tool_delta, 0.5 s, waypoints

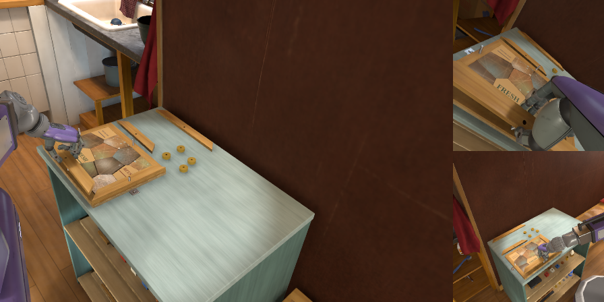R -405 650 812, 0 100 1, 75 -1 66, 27, tips 15 24 122, 24 66 123, 7 67 123, -8 28 64, -17 31 57. Base. Camera 719, 6 58 81, 100 -10 0

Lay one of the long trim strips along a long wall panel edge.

R499499503500500500486t502518495i498489498m499493497r500500499l501500501
